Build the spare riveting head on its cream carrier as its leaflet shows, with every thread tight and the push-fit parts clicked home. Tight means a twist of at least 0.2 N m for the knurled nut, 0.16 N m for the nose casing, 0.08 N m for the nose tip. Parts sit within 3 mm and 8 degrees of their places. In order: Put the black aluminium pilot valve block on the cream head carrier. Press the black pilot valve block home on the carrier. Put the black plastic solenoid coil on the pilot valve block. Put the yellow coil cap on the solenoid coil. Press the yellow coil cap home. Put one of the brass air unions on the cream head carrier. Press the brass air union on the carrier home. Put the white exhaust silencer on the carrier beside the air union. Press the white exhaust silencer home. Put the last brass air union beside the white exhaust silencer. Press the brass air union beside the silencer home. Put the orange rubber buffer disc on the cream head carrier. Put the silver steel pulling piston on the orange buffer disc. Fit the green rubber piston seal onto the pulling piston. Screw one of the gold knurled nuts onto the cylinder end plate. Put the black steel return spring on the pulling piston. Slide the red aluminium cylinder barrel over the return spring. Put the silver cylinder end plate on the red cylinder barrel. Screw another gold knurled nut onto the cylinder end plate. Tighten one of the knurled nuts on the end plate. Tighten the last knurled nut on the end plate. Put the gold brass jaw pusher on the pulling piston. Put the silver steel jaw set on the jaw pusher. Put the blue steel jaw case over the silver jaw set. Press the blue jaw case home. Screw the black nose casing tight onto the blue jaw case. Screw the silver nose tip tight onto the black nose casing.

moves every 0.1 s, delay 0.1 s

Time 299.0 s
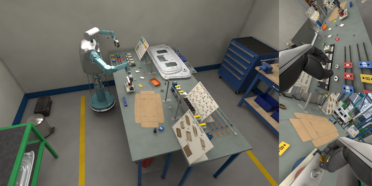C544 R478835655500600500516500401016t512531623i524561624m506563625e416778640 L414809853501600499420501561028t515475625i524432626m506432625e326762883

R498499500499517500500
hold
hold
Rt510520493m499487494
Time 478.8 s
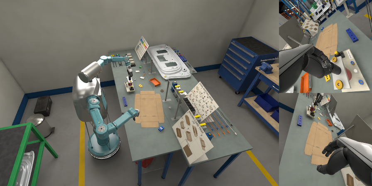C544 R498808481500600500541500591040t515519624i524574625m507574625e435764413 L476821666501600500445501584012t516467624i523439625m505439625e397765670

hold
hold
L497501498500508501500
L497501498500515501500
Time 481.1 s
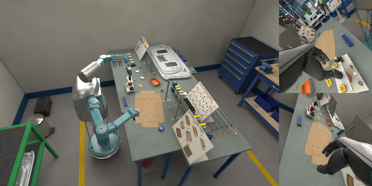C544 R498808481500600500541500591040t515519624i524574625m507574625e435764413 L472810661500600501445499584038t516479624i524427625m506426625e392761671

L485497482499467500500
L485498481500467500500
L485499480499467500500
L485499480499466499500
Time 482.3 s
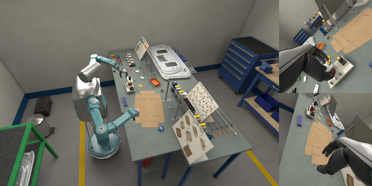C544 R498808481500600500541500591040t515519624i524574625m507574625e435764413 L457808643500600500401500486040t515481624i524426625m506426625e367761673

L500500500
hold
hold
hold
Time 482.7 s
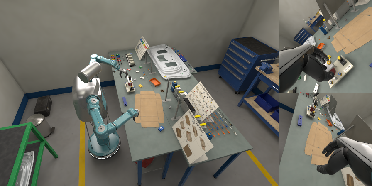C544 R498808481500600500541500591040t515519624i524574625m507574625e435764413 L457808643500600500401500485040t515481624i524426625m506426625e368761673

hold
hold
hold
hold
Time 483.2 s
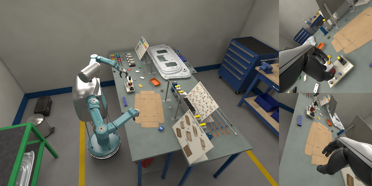C544 R498808481500600500541500591040t515519624i524574625m507574625e435764413 L457808643500600500401500485040t515481624i524426625m506426625e368761673

hold
hold
hold
hold
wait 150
done
